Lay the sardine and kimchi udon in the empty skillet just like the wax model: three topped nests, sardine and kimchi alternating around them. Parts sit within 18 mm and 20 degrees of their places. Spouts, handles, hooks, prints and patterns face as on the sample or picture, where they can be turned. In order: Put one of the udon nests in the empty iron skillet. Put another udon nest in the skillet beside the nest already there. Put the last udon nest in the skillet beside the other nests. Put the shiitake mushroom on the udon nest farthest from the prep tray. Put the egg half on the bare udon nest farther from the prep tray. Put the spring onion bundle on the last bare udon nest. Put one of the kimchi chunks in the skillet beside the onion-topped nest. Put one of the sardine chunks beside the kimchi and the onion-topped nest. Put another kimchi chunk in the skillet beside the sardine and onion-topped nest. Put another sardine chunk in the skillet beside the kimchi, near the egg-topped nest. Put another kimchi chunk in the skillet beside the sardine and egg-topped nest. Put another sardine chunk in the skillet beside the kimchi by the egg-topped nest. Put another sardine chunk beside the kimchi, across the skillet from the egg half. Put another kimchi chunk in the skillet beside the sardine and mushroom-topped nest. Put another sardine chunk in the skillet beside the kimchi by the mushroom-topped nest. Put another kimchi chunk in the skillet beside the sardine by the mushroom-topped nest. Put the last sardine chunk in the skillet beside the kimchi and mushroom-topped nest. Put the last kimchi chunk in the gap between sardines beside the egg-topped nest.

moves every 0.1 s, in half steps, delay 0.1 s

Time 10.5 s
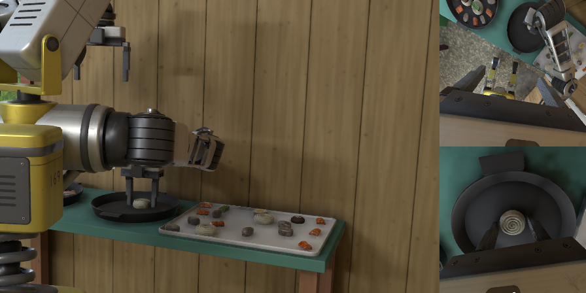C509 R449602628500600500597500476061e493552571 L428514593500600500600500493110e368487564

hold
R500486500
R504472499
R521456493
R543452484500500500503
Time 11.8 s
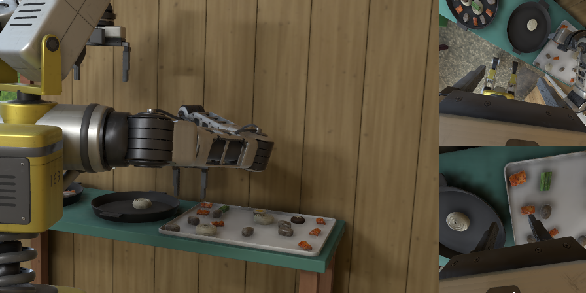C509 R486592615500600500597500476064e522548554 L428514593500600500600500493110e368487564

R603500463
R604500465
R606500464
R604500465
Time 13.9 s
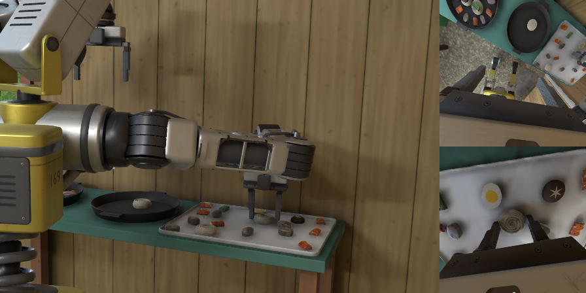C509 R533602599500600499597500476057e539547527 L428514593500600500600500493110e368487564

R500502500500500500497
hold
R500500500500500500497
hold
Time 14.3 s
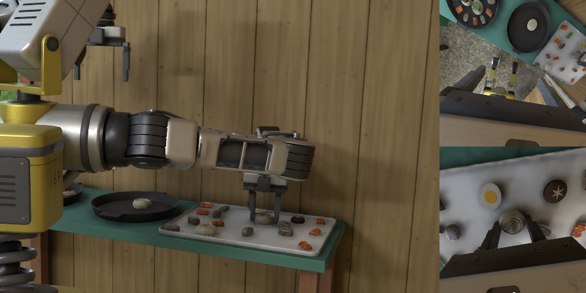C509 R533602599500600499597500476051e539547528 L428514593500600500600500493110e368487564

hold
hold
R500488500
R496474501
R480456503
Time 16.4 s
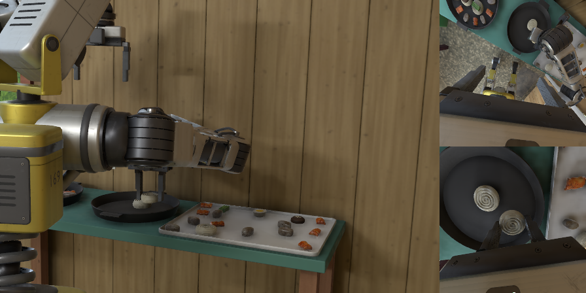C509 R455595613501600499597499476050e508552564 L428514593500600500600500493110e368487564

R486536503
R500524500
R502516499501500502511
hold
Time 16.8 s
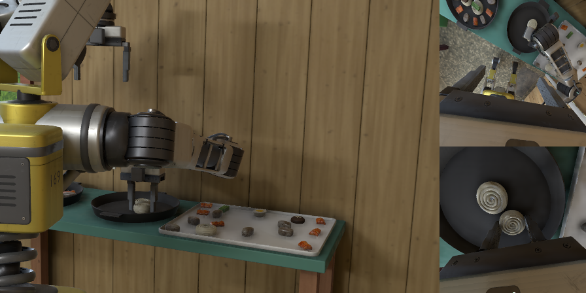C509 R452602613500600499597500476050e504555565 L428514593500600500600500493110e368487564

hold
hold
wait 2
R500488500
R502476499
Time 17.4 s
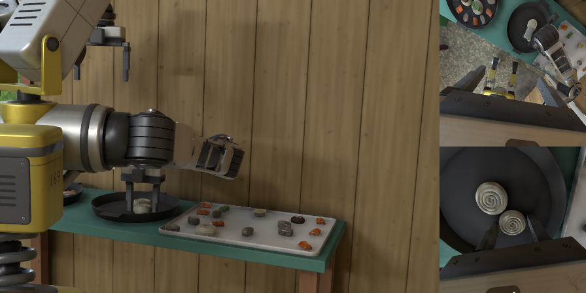C509 R452603613500600500597500476061e505556565 L428514593500600500600500493110e368487564

R515458488500506500500
R530450472499512498503
R550462450500520500500
R568480435500524500500e580478446
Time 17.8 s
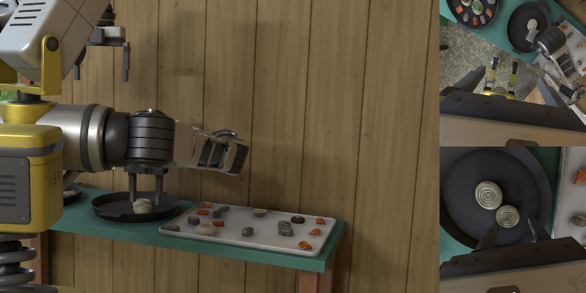C509 R455595611500600500596500472064e508552564 L428514593500600500600500493110e368487564

R578494427500526500500e584478433
R577498425500526500500
R577502425498526501500
R580500427498526501500
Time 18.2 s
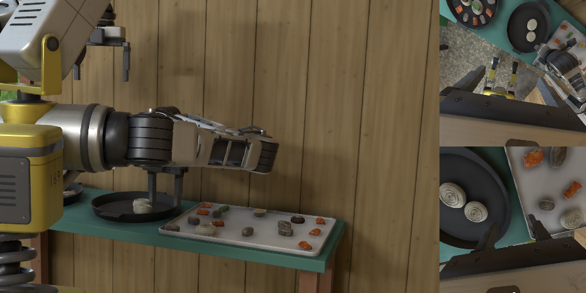C509 R470592596500600501589500455064e525549550 L428514593500600500600500493110e368487564

R579500425497526499500
R575500426497526499500
R569500433498524501500
R563502443500522500500
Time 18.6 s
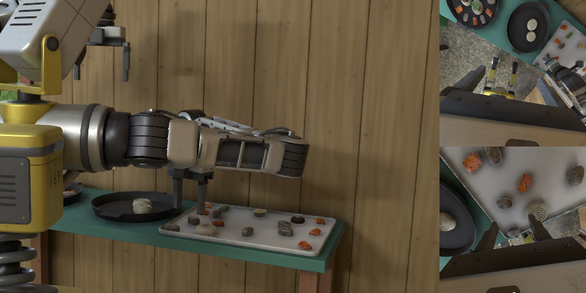C509 R487592580500600500579500439064e538546530 L428514593500600500600500493110e368487564

R540510462
R517516483500504500500
R505518496
R502514499
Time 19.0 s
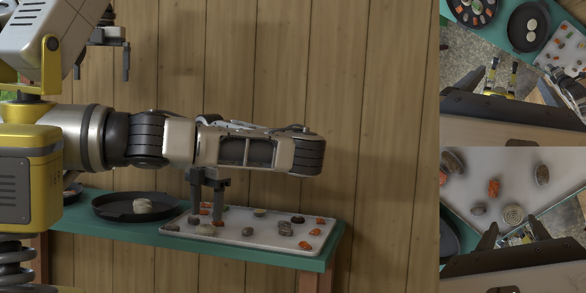C509 R496594572500600500572500431064e542543517 L428514593500600500600500493110e368487564

hold
hold
hold
R500510500500500500497
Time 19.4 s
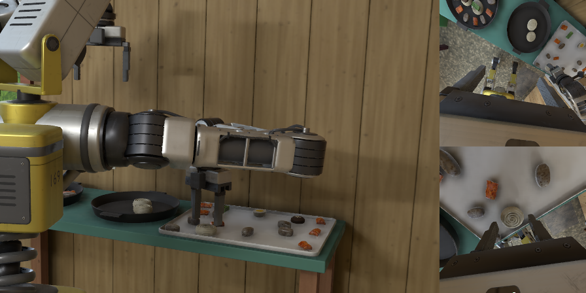C509 R496596572500600500572500431064e543543517 L428514593500600500600500493110e368487564

R500522500500500500496
R502528499
R500526500500500500497
R500520500
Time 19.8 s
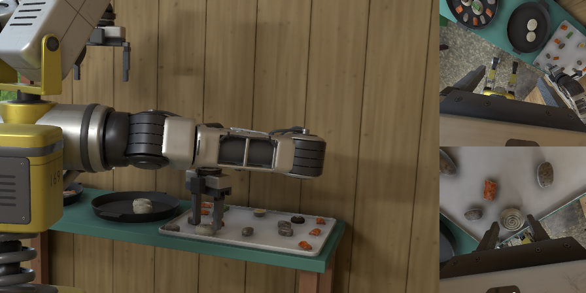C509 R496599572500600500572500431060e542544516 L428514593500600500600500493110e368487564

R500514500500500500497
hold
R500502500500500500497
hold
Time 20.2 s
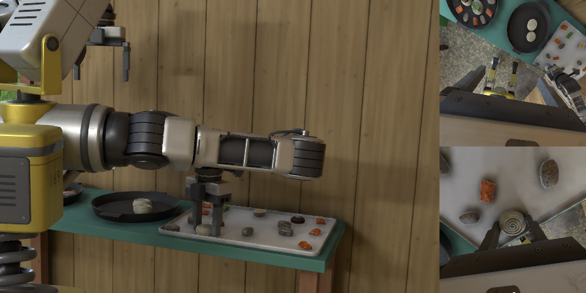C509 R496602572500600500572500431054e542545516 L428514593500600500600500493110e368487564

hold
hold
R500500500500500500497
R500500500500500500496
R500500500500500500508
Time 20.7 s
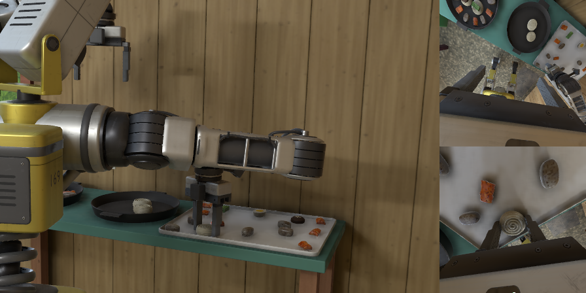C509 R496602572500600500572500431051e542545516 L428514593500600500600500493110e368487564

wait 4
R500488500
R497472503500502500500
R482456515500506500500
R462450531500510500500
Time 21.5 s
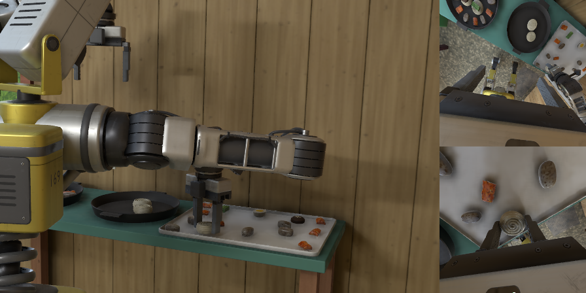C509 R496600572500600500572500430051e542544517 L428514593500600500600500493110e368487564

R439464550500516500500
R421482565500520500500e454518608
R413494572500522500500
R411498572500524500500
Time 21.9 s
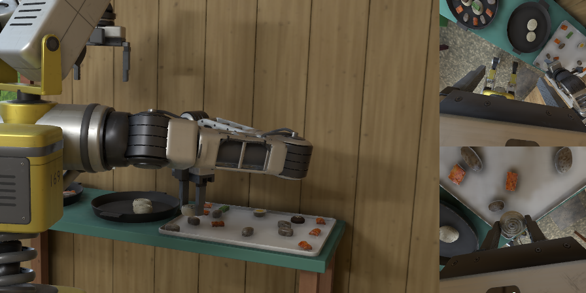C509 R482592584500600500562500422051e533548539 L428514593500600500600500493110e368487564

R412500570500522500500
R412500570500522500500
R412500570503522501500
R413500572503522501500
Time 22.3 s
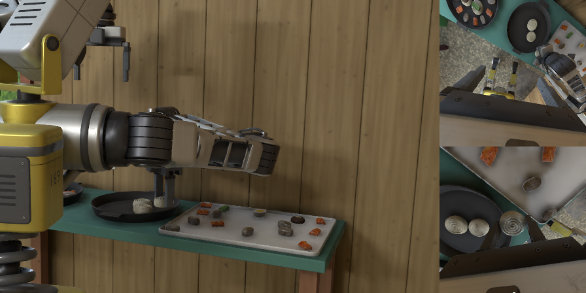C509 R463592598500600499548499412051e517551558 L428514593500600500600500493110e368487564

R413502572502522499500
R414506569500522500500
R424522561503520501500
R440536551503516501500
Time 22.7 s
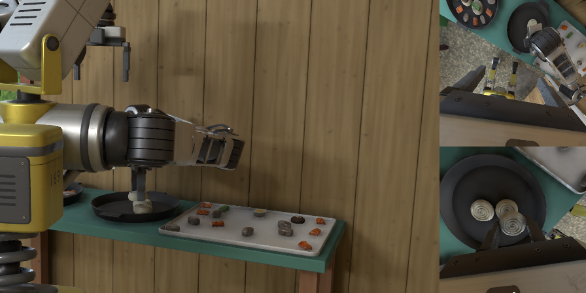C509 R447593611500600499535499406051e502550568 L428514593500600500600500493110e368487564

R466542529
R487538511
R501528502501500502500
R503518501500502500510
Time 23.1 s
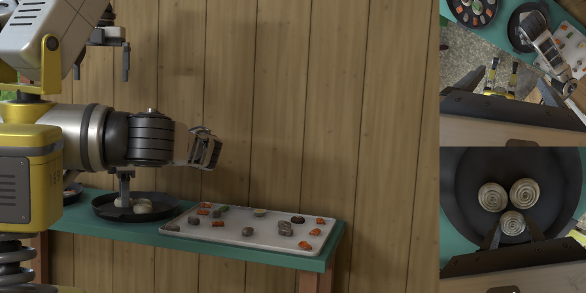C509 R438600618500600499528499404051e492553571 L428514593500600500600500493110e368487564

hold
hold
R500500500
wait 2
R500488500
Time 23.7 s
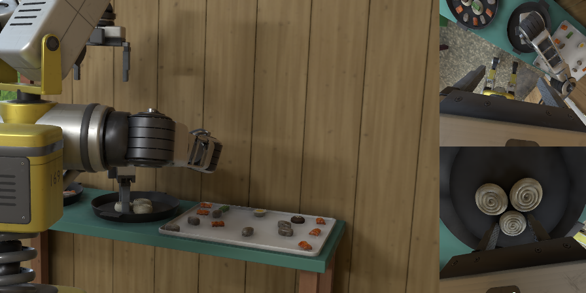C509 R438603619500600499527500404061e492554571 L428514593500600500600500493110e368487564

R504474499
R520458497
R540452494500500500488
R569460492
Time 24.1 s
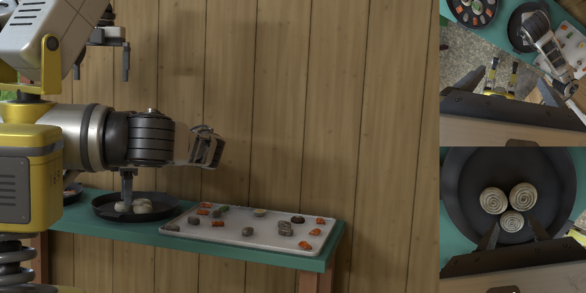C509 R441596618500600500527500404061e493551571 L428514593500600500600500493110e368487564

R593480488
R606492487
R608498487
R607500485
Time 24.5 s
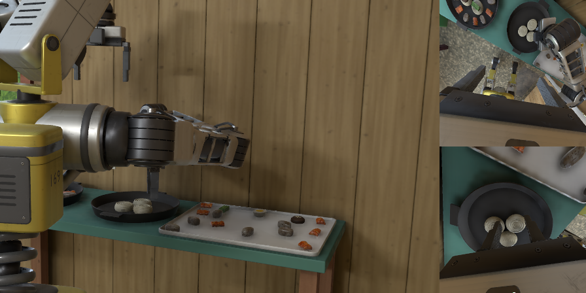C509 R461592616500600500527500404049e507549565 L428514593500600500600500493110e368487564

R607502485
R606502487
R606500487
R606500487
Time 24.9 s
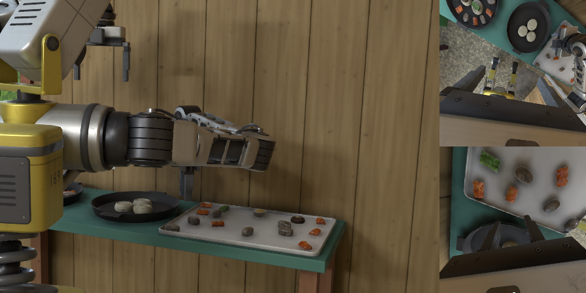C509 R483592613500600500527500404049e521548555 L428514593500600500600500493110e368487564

R605500485
R605500485500500500500
R608500487
R608500487
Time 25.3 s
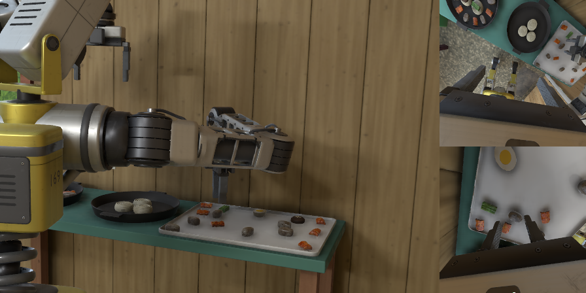C509 R506592610499600500527500404049e530547544 L428514593500600500600500493110e368487564

R606500487
R605500485
R605500485
R608500487
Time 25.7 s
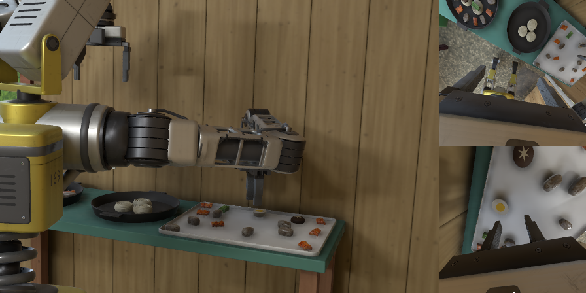C509 R529592607499600500527500404049e535545536 L428514593500600500600500493110e368487564

R606500487
R595500487
R581500490
R553508494
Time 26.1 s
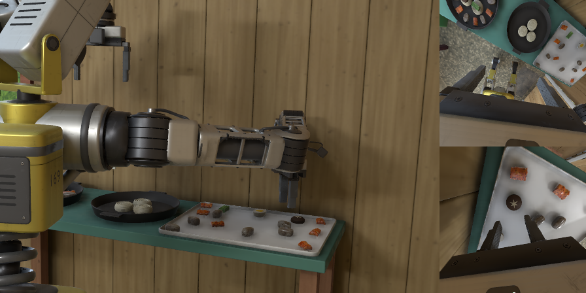C509 R550592604499600500527500404049e537544534 L428514593500600500600500493110e368487564

R525516498
R508518499
R503514501
hold
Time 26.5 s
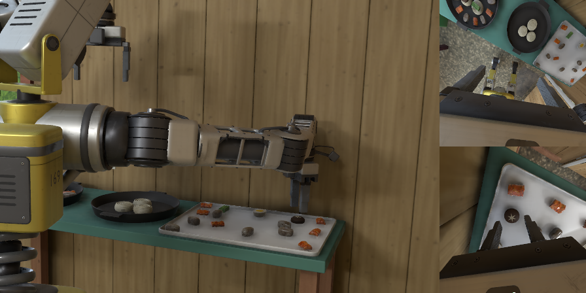C509 R556595604500600500527500404049e536544534 L428514593500600500600500493110e368487564

R498502501
hold
hold
R500510500500500500497
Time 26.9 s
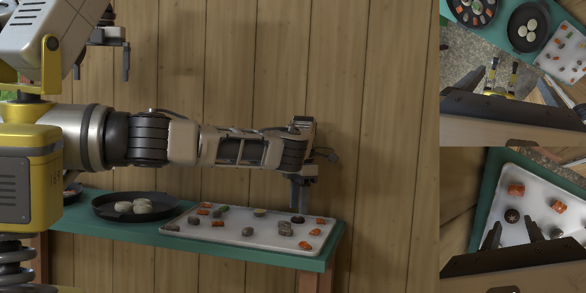C509 R556596604500600500527500404049e536544535 L428514593500600500600500493110e368487564

R500522500500500500496
R500528500
R500528500500500500497
R500522500
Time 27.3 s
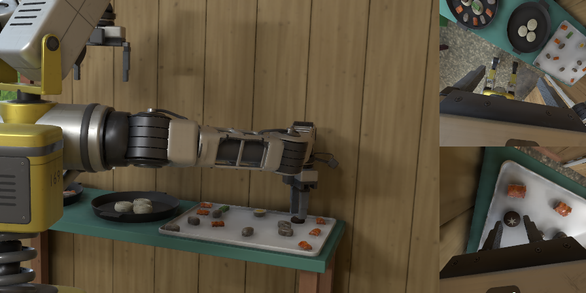C509 R556600604500600500527500404042e536546534 L428514593500600500600500493110e368487564

R500514500500500500497
hold
R500502500500500500497
hold
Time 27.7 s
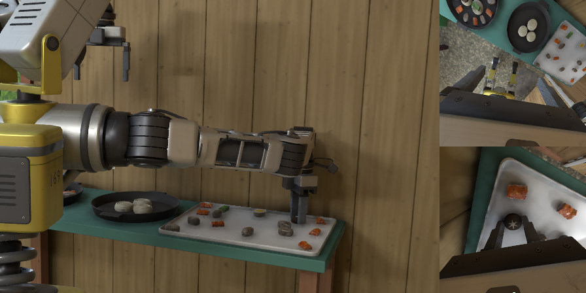C509 R556603604500600500527500404037e536547535 L428514593500600500600500493110e368487564

hold
R500500500500500500497
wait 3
R500488500500500500497
R496474501500498500496
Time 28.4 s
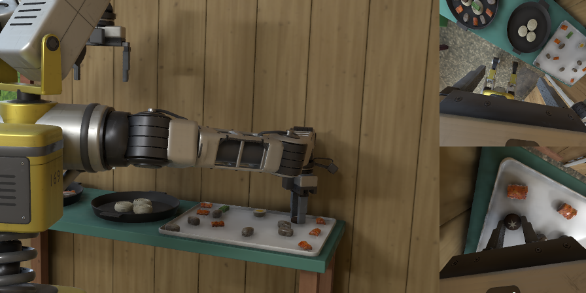C509 R556602604500600500527500404034e536547535 L428514593500600500600500493110e368487564

R480458503500496500508
R457450505500494500500
R429462509500492500508
R407480512500488500500
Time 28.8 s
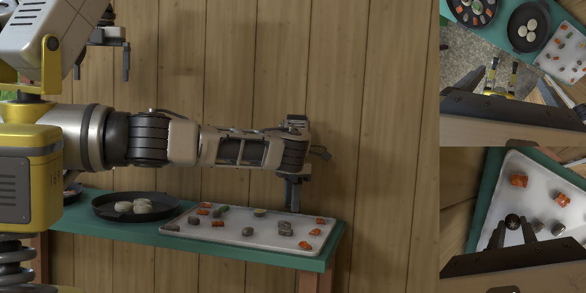C509 R547593605500600500531500405032e537544534 L428514593500600500600500493110e368487564

R395494515500486500500
R392498513501486502500
R392500513499488503500
R392500513498488501500
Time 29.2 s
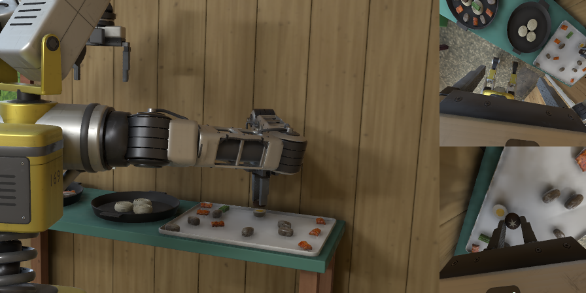C509 R527592607500600500540500408031e536545535 L428514593500600500600500493110e368487564

R392502513500486500500
R393500515500486500500
R393500515500486500500
R393500515500486500500
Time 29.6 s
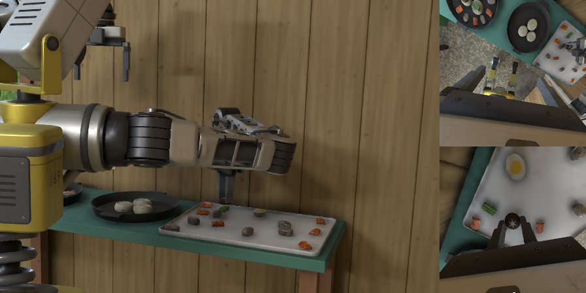C509 R501592611500600500550499413031e529548545 L428514593500600500600500493110e368487564

R394500513501488502500
R394500513501488502500e456500550
R392500513500486500500
R393500515500486500500
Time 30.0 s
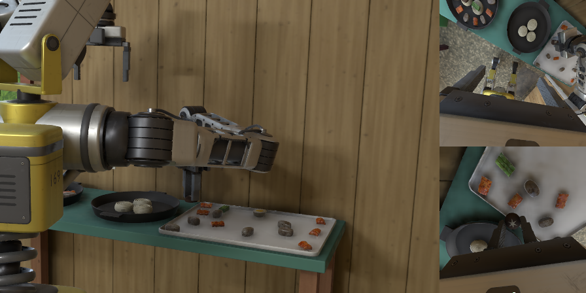C509 R481592613500600500557500418031e523548553 L428514593500600500600500493110e368487564

R393500515500486500500
R395500515501488502500
R394500513501488502500
R394500513500486500500
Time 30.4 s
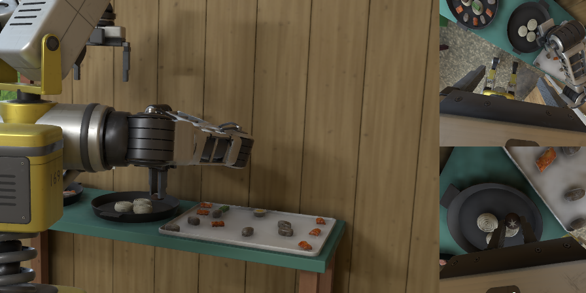C509 R456592616500600500565500424031e506549566 L428514593500600500600500493110e368487564

R402504512500488500500
R417508511500490500500
R450518508
R480524503
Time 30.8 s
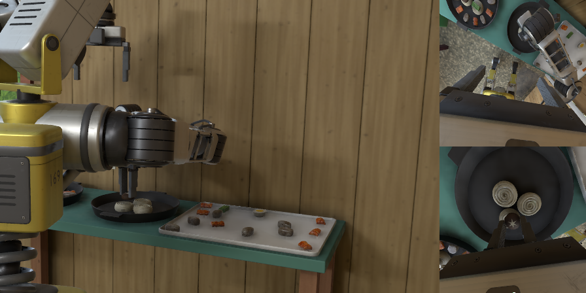C509 R439594618500600499571499429031e494548571 L428514593500600500600500493110e368487564

R498524501501500502500
R500516500501498502515
hold
R502504499500500500500
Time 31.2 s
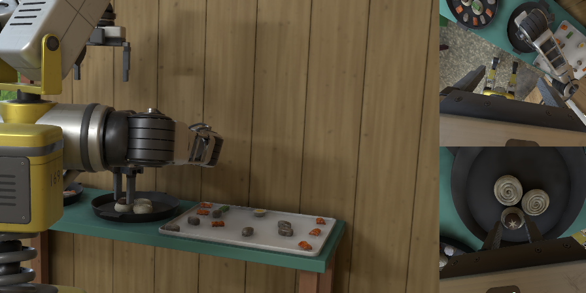C509 R438598618500600500571500430046e492550571 L428514593500600500600500493110e368487564

hold
hold
hold
R500488500
R503476501
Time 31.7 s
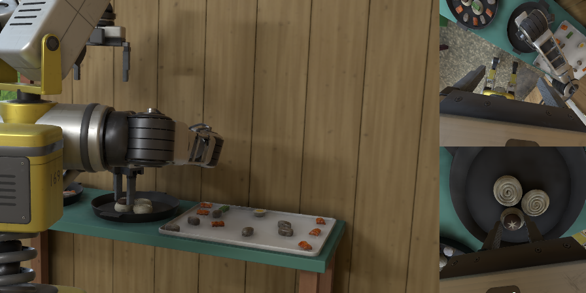C509 R438598618500600500571500429046e492551571 L428514593500600500600500493110e368487564

R521462499500504500500
R546458498500510500505
R575468496500516500500
R594484496500520500500
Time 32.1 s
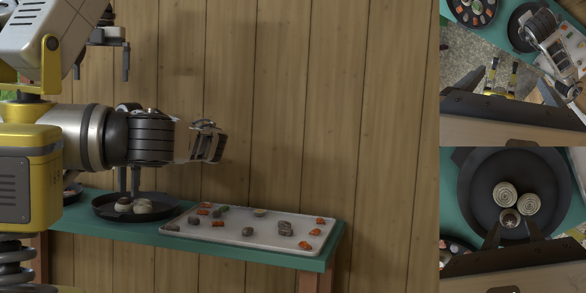C509 R443591618500600500569500427051e496547571 L428514593500600500600500493110e368487564

R604496494500522500500
R606500494500522500500
R607500496500522500500
R607500496497522499500
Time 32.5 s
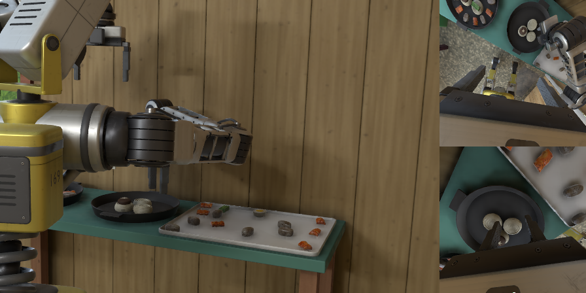C509 R464589617499600500556500417051e511547563 L428514593500600500600500493110e368487564

R606502494497522499500
R604500494500522500500
R605500496500522500500
R605500496500520500500
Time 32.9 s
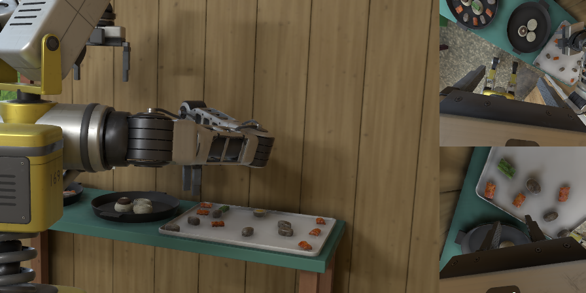C509 R487589616499600500542500409051e522546554 L428514593500600500600500493110e368487564

R606500494500520500500
R606500494500522500500
R605500496499522498500
R603502497499522498500
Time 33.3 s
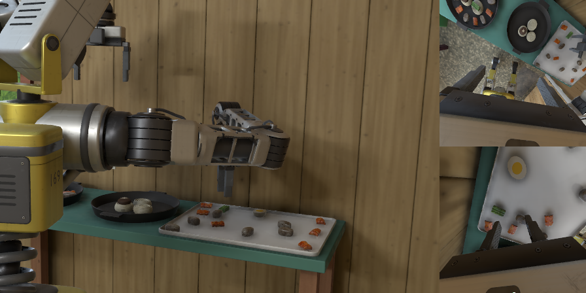C509 R509589615499600500527500404051e529545547 L428514593500600500600500493110e368487564

R594508496502520499500
R577516496502516499500
R545524496
R517528500
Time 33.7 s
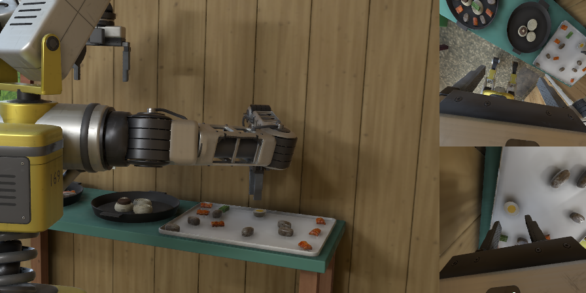C509 R531591614499600500512500401051e532545542 L428514593500600500600500493110e368487564

R503524501
R498516501
hold
hold
